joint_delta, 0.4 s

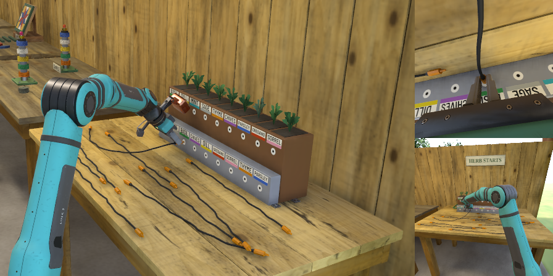R joints -49 21 87 -39 46 64, 725 616 871, 65 6 -76, -10 99 0, 12. Base. Camera -51 -1141 1547, 43 84 -32, 90 -44 5

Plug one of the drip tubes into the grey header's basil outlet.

R509510492482481506488 B500500500
